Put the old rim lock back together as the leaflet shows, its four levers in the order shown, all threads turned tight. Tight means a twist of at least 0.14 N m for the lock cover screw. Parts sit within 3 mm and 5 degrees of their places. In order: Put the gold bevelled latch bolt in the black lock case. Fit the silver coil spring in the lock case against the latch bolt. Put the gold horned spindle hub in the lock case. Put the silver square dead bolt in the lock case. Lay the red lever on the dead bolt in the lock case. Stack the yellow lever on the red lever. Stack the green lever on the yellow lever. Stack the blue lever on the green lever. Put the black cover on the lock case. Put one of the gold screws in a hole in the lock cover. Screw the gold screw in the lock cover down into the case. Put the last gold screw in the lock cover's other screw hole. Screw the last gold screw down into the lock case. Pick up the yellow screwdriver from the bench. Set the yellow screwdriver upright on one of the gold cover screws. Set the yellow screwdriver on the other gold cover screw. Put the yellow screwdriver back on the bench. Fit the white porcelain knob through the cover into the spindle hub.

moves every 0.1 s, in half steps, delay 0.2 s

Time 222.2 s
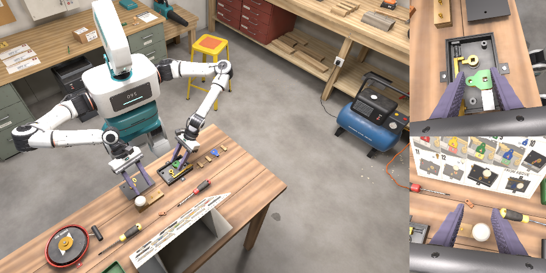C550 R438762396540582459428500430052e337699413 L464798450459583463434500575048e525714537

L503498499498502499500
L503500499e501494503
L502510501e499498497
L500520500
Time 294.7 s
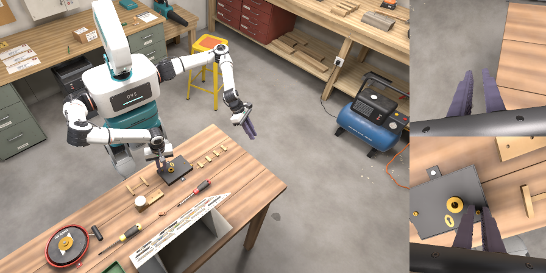C550 R448798444500600500410500456013e384701418 L566782486550582471450500413018e523718579

R500500500500380500500
R500500500500380500500e497516494
R500500500500382500500
R500500500500382500500
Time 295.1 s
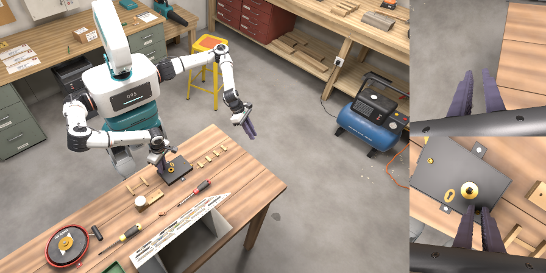C550 R448798444500600500478500402013e383706416 L566783486550582471450500413018e523718579

R500500500502380501500
R500500500502380501500e497512496
R500502500500380500500
R500500500500380500500
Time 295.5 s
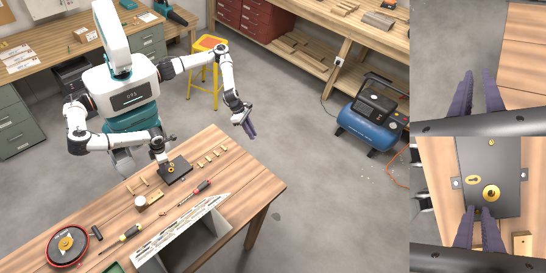C550 R448798443500600501562501422013e382709415 L566783486550582471450500413018e523718579

R500500500500382500500
R500500500500382500500
R500500500500380500500e498504499
R500502500500380500500
